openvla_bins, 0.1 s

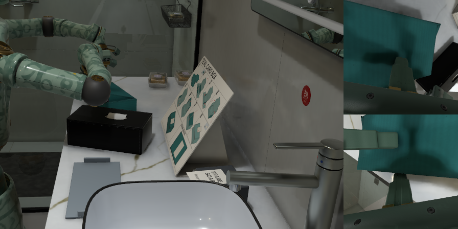R -313 -105 1780, -9 53 84, 55 74 -40, 0. L -264 -129 1813, 24 96 -12, 44 -22 -87, 0. Base. Camera 658, 5 -93 -37

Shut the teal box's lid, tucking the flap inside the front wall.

128 127 128 128 128 128 0 128 129 128 128 128 128 0 128 128 128
